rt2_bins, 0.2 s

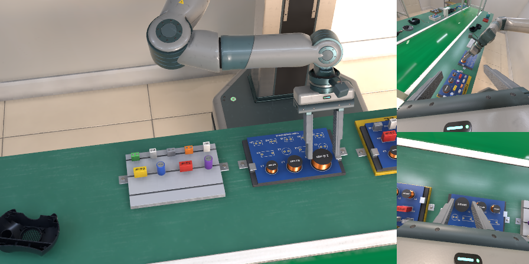R 604 -126 62, 39 0 -92, -1 -100 0, 54. L 547 191 312, 19 -79 -58, -86 -42 29, 128. Base. Camera 1511 -536 1306, -63 8 -77, 15 99 -2

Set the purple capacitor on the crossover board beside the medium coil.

0 126 106 134 128 128 128 147 128 128 128 128 128 128 0 128 128 128
